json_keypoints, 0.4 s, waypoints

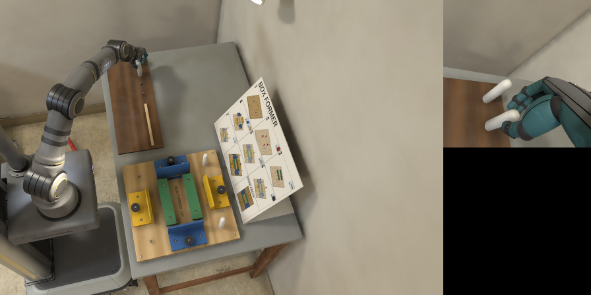R 412 491 77, 0 0 -100, 74 68 0, 18, tips 13 23 104, 20 53 106, 6 54 105. Base. Camera 354 -593 1375, 20 44 -88, 97 -24 9
{"arm": {"points": [411.8, 491.3, 196.5, 398.3, 478.5, 76.5, 426.2, 504.1, 76.6], "thumb": [12.5, 23.3, 104.4], "index": [20.2, 53.4, 105.7], "middle": [5.5, 54.2, 105.2]}, "base": [0.0, 0.0, 0.000]}

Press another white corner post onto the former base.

{"arm": {"points": [411.0, 491.0, 185.9, 404.1, 484.3, 65.8, 418.9, 497.9, 65.9], "thumb": [13.4, 35.1, 101.6], "index": [19.3, 46.5, 103.8], "middle": [5.5, 47.6, 103.3]}, "base": [0.2, 0.0, 0.000]}
